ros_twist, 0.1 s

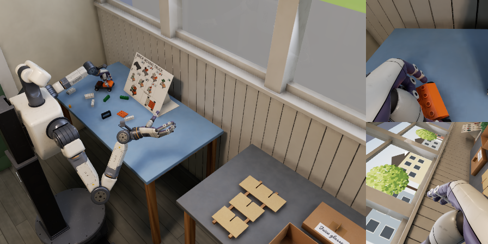R 480 -470 367, 93 -1 36, -2 -100 1, 96, tips 15 -12 123, 21 106 124, 4 106 125, -13 107 122, -28 104 102. L 681 433 54, 21 -26 -94, -76 -65 1, 48, tips 15 -3 125, 15 -90 126, 7 -43 70, -10 -40 61, -22 -39 57. Base. Camera -289 -1476 1410, 51 57 -65, 74 -67 -2

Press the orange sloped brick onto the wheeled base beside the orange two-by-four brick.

right_twist: {linear: {x: 0.000, y: 0.000, z: 0.000}, angular: {x: 0.00, y: 0.00, z: 0.00}}
right_gripper: {position: 0.096}
right_thumb: {thumb_x: 0.000, thumb_y: 0.000, thumb_z: 0.000}
right_index: {index_x: 0.000, index_y: 0.000, index_z: 0.000}
right_middle: {middle_x: 0.000, middle_y: 0.000, middle_z: 0.000}
right_ring: {ring_x: 0.000, ring_y: 0.000, ring_z: 0.000}
right_little: {little_x: 0.000, little_y: 0.000, little_z: 0.000}
left_twist: {linear: {x: 0.000, y: 0.000, z: 0.000}, angular: {x: 0.00, y: 0.00, z: 0.00}}
left_gripper: {position: 0.047}
left_thumb: {thumb_x: 0.000, thumb_y: 0.000, thumb_z: 0.000}
left_index: {index_x: 0.000, index_y: 0.000, index_z: 0.000}
left_middle: {middle_x: 0.000, middle_y: 0.000, middle_z: 0.000}
left_ring: {ring_x: -0.002, ring_y: -0.003, ring_z: 0.012}
left_little: {little_x: 0.000, little_y: 0.000, little_z: 0.000}
cmd_vel: {linear: {x: 0.000, y: 0.000}, angular: {z: 0.00}}
